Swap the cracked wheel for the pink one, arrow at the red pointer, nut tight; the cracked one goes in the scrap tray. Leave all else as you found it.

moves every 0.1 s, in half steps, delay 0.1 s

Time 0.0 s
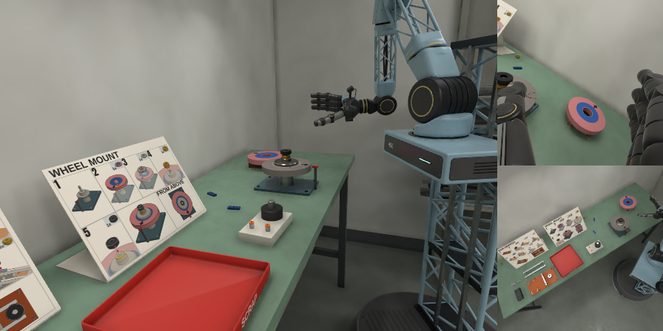C516 R575539588402506516512458590152t500408676i530590678m500590678r470590678e633421555

hold
Ri500503499r500503499
Ri500513494r500513494
Ri500520490r500520490
Ri500528482r500528482
Ri500522485r500522485
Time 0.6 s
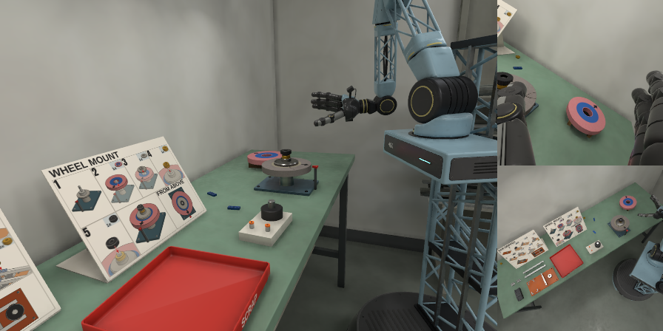C516 R575539588402506516512459590152t500408676i530605672m500590678r470605672e633421555

Ri500515489r500515489
Ri500508494r500508494
hold
hold
hold
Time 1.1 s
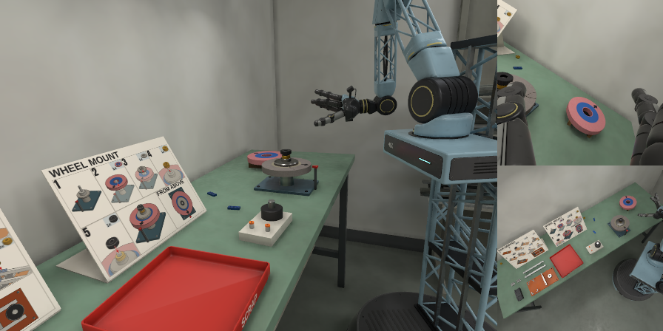C516 R575539588402506516512459590152t500407676i530624658m500590678r470624658e633421555

R498500500
R496502499
R494502499498500498500
R492504498
R488504497497498495500
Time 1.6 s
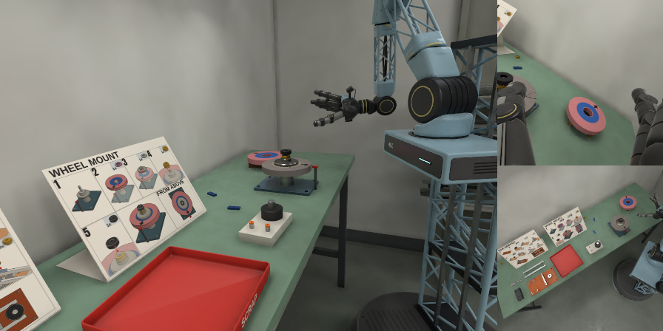C516 R574539588402507516512459590152t500407676i530623658m500590678r470623658e633421555

R484506496497498495500
R482506496497498493500
R482506496495498493500
R480506498495500493500
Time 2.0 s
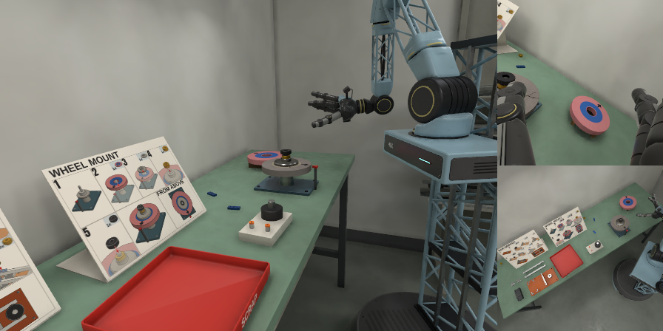C516 R571541587402510515510460591152t500407676i530623658m500590678r470623658e631421553

R479508495495500493500
R475510494494498490500
R473510494494498488500
R471510493494500488500
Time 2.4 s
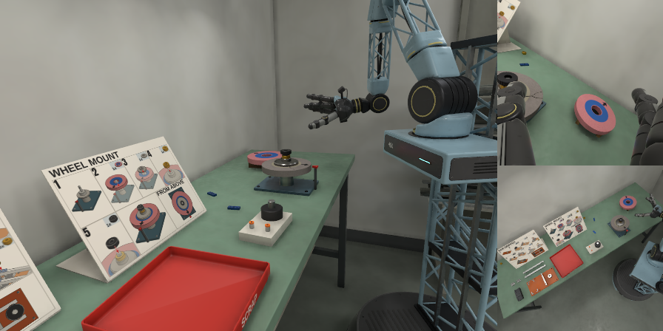C516 R567542586402516513507463593152t500407676i530623658m500590678r470623658e629419550

R469512491494500488500
R469512491492500488500
R468512489493500486500
R466510488493500486500
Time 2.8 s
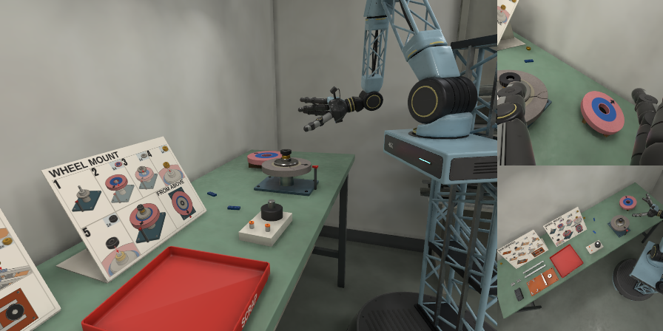C516 R560545585404524512503468595152t500407676i530623658m500590678r470623658e626417546

R466510486493502486500
R466510486493502484500
R464512486493502484500
R463510483493502484500
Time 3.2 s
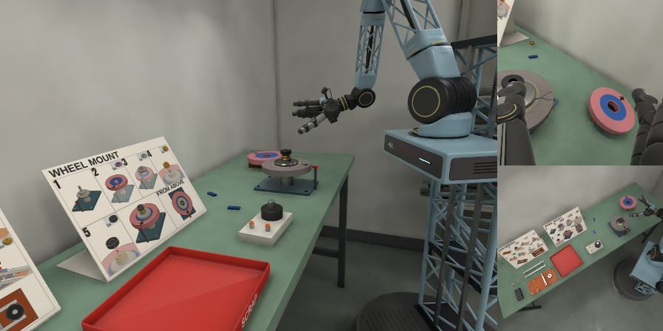C516 R553548583407534511501473596152t500407676i530623658m500590678r470623658e623414539

R463510483491504484500
R465508482491506484500
R466506478491506484500
R464506477491506484500
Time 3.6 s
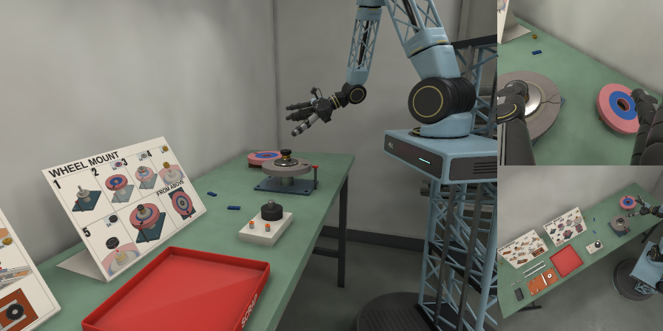C516 R546550579411544511501478598152t500407676i530623658m500590678r470623658e620411532

R465504476494506482500
R467502474494508482500
R467500472494508482500
R468500470493510484500
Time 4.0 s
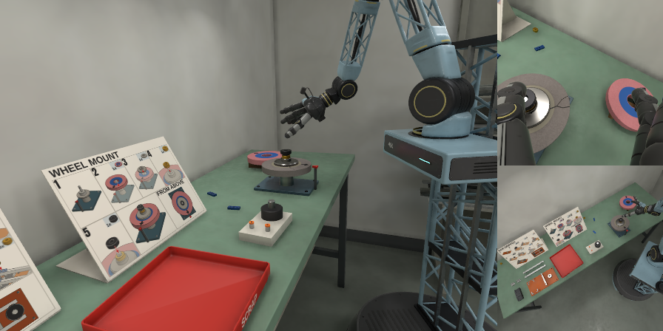C516 R539551574417555512503484599152t500407676i530623658m500590678r470623658e620409524

R470498471493512484500
R475496468493512484500
R477494468493514484500e503486449
R480494469495514485500e503488449
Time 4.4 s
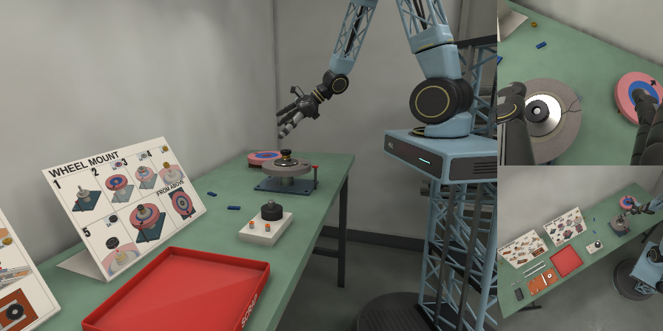C516 R533551568425564514509489599152t500407676i530623658m500590678r470623658e620406515

R483494474495516485500
R492494480495518485500
R500496490495522485500
R510498502497524485500
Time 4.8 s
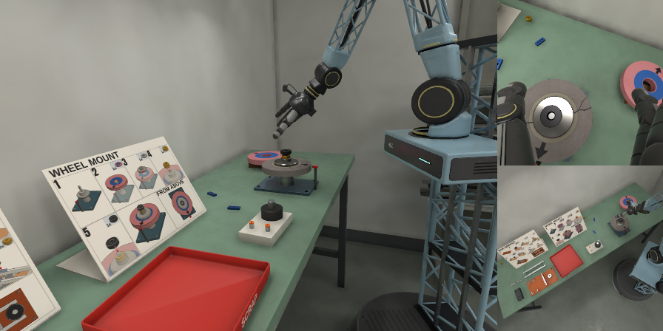C516 R529550563434572520519491598152t500407676i530623658m500590678r470623658e622404506

R522502521497528485500e499496475
R538506548499532485500e492498482
R553512572499536485500e485502493
R565514584499536485500
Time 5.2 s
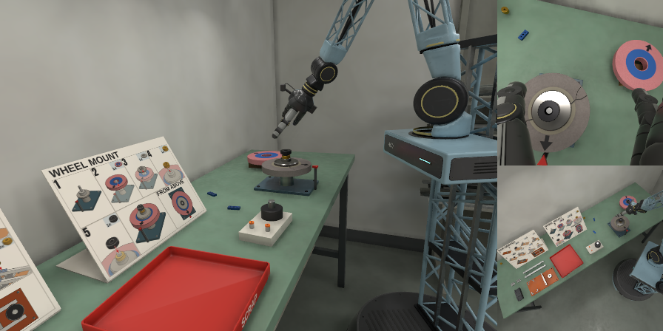C516 R534551567446579529537491592152t500407676i530623658m500590678r470623658e622403502

R572514588501534486500
R579512588503534486500
R579508584503534488500
R584506581501534488500
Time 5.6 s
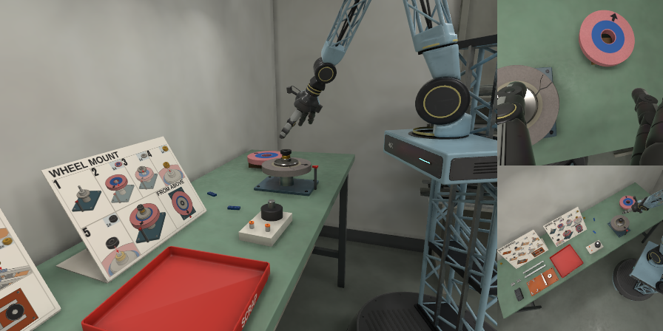C516 R549554584462583540557487581152t500407676i530623658m500590678r470623658e618404503

R589504576501532488500
R589502569501532488500
R584498562501534488500
R582496554500536490500e458508488
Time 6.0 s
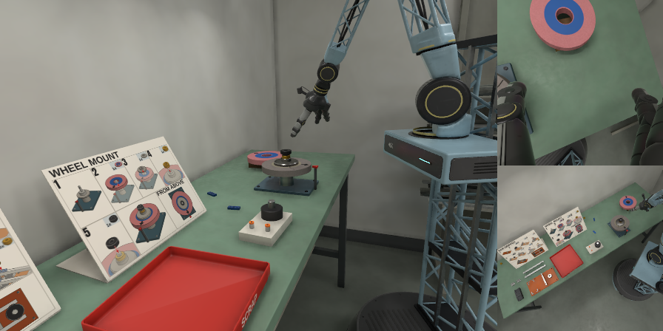C516 R566556599478586547573482566152t500407676i530623658m500590678r470623658e615405505

R575496542498538491500e453510483
R556496525497538493500
R537496510495538495500
R519498496494536499500
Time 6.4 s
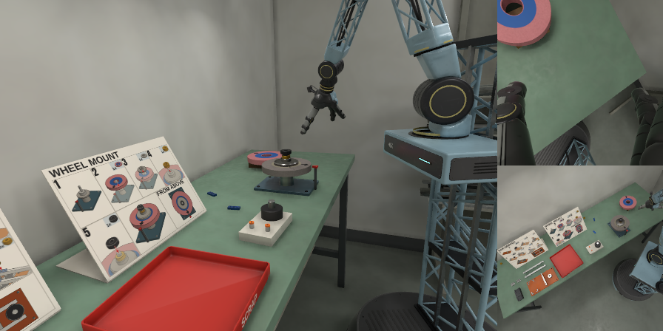C516 R582555607495587548587480546152t500407676i530623658m500590678r470623658e609406503

R505500487494536501500e456512478
R496500481494534501500e453514473
R487500475493532503500e457512472
R482500471493530505500e465510474
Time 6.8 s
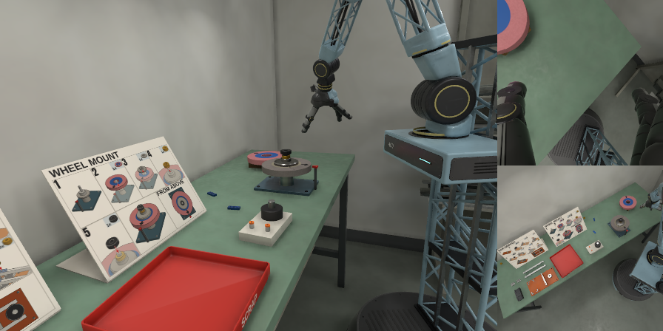C516 R584555605506590544596482523152t500407676i530623658m500590678r470623658e601408499

R478498468493530505500e467510474
R473498465493528505500e471512473
R472498463493528505500e472512471
R472498463493528505500e474512471
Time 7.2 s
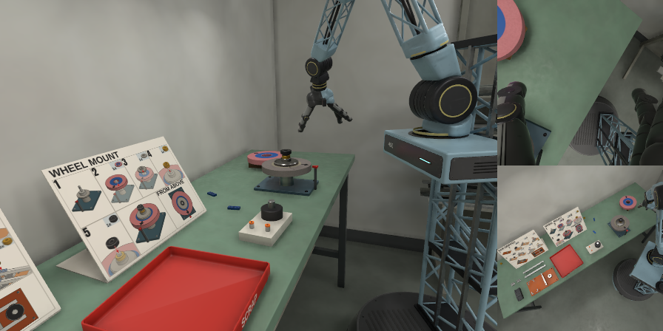C516 R580555599512592537599486503152t500407676i530623658m500590678r470623658e595410493

R468496462492526506500e476510472
R466496461492526506500e478510472
R466494459492524506500e480510471
R464494459492524506500e482510469
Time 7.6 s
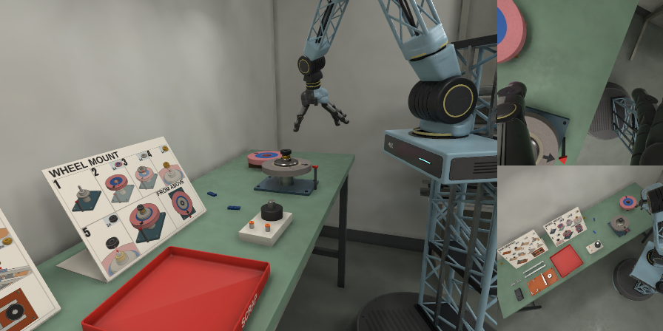C516 R573554591514594530598491484152t500407676i530623658m500590678r470623658e590412487

R464492459492522506500e482510469
R464492459492522506500e484508470
R464492459492520506500e486508470
R462492459492518506500e488508471
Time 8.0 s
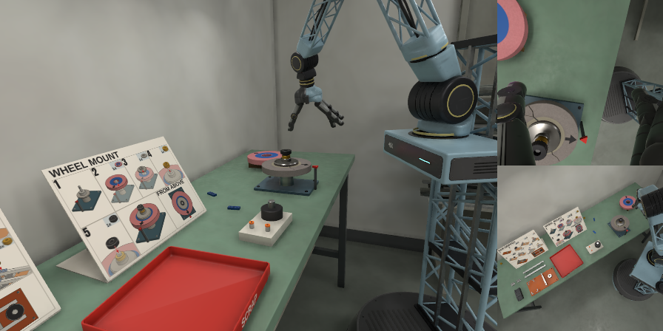C516 R566553582514596523595494468152t500407676i530623658m500590678r470623658e586414480

R462492459492518506500e490508471
R464490459492518506500e492508472
R464490459492516506500e492508472
R464490461492514506500e492508472
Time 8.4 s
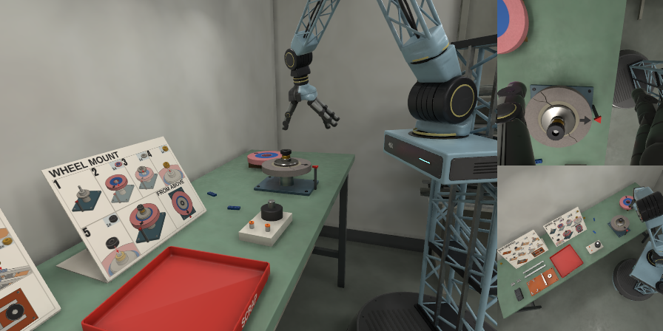C516 R558551573512598517590497456152t500407676i530623658m500590678r470623658e584416473

R464490461492514506500e494506474
R467490464492514506500e496506474
R467490464494514507500e498506475
R469490464494512507500e497506477
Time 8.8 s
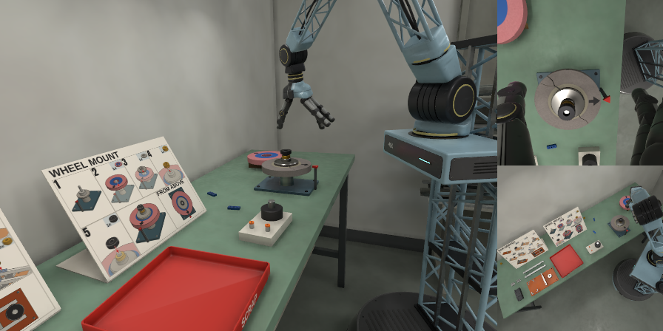C516 R551549565509599511585498447152t500407676i530623658m500590678r470623658e583418467

R471490465495510505500e497506479
R473490467493510505500e498506481
R474490470493508505500e498506481
R476490472495508505500e500504484
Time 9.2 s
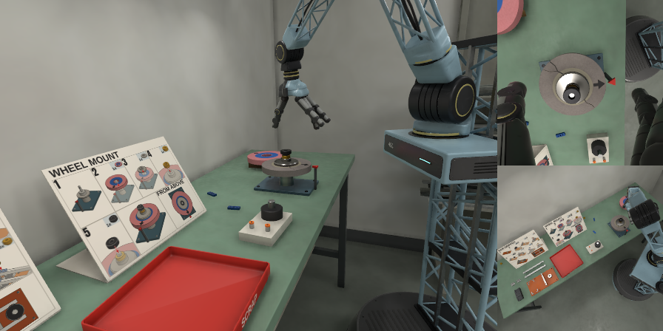C516 R545547558506600507580499440152t500407676i530623658m500590678r470623658e582419462

R478492472495506505500e500502484
R479494475495506505500e499504485
R480494479495506505500e499504487
R484492482497506503500
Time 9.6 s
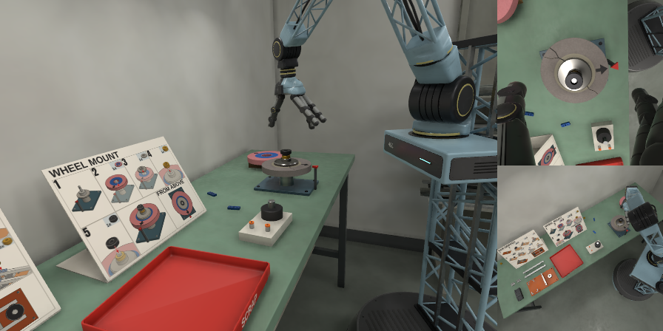C516 R540545552503600503577500436152t500407676i530623658m500590678r470623658e582420458

R486492482497504503500
R488494483498504502500
R491496488498502502500e498504491
R492498490498502502500e495504493
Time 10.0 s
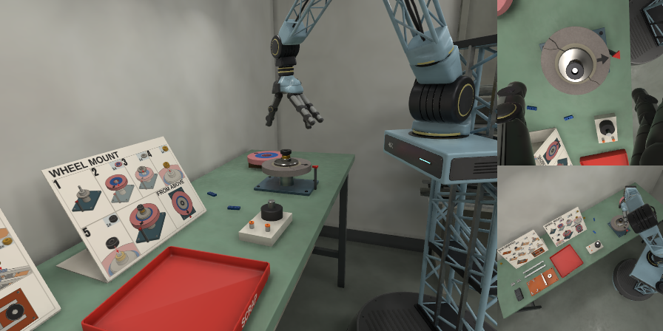C516 R536543548501600501575500433152t500407676i530623658m500590678r470623658e582420456

R494498492e499502496
Re500500498
R498498500
hold
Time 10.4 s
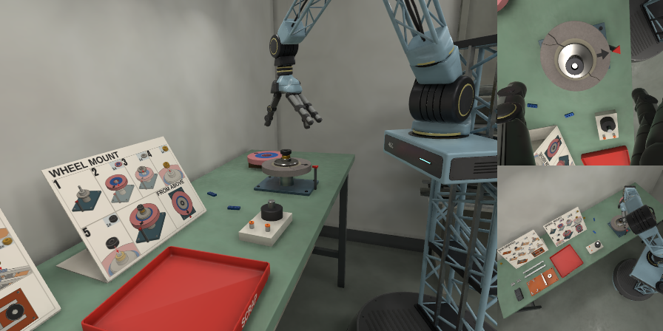C516 R535543547500600501574500433152t500407676i530623658m500590678r470623658e582421454

hold
R500502500
R500510500t500504500m500496500
R500520500t500507500m500493500
R500526500t500510500m500490500
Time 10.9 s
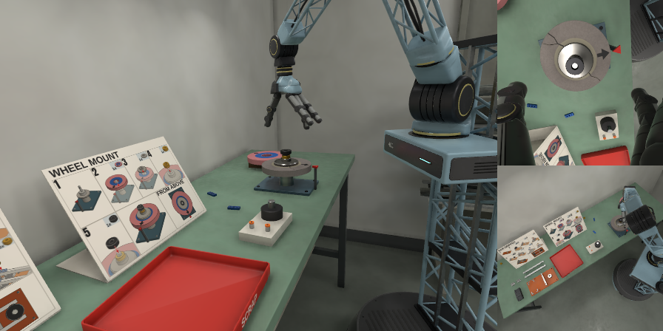C516 R535544547500600500574500433152t500410676i530623658m500588678r470623658e582421455

R500526500t500511500m500490500
R502526498t500510500m500490500
R502526500498502502500t500508499m500490499
R500526500t500506499m500490499
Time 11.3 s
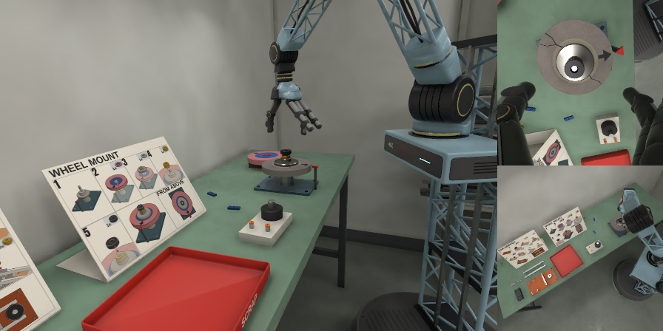C516 R535550546500600500574500433130t500422677i530623658m500575679r470623658e579423455

R500524500t500506499m500490499
R500524498t500507500m500489500
R500524498t500508500m500489500
R500526502t500508500m500488500
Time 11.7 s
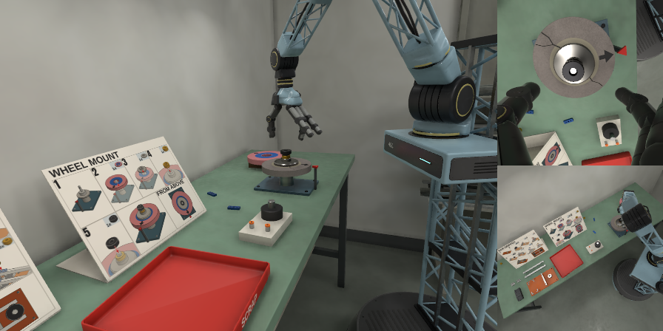C516 R535555546500600499574500432110t500429676i530623658m500562678r470623658e576424457

R500526502t500509500m500488500
R502526498t500509500m500488499
R502524498t500509500m500488493
R500524500t500509500m500488488
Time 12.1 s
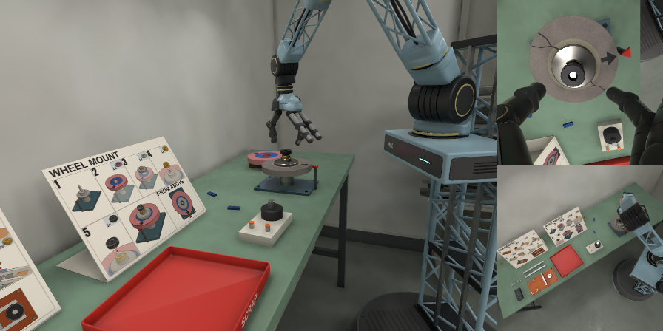C516 R535560546500600499574500432087t500438676i530623658m500548677r470623658e573426458

R500522502t500509500m500494493
R500514500t500509500m500496493
Rt500509497m500498495
Rt500510492
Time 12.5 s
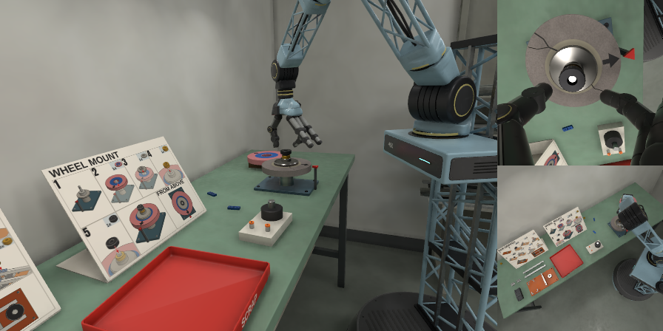C516 R535564546500600499573500432067t500448676i530623658m500538667r470623658e570428459

Rt500511487
Rt500506492
R500500500t500505493
R500502500t500502495m500499498
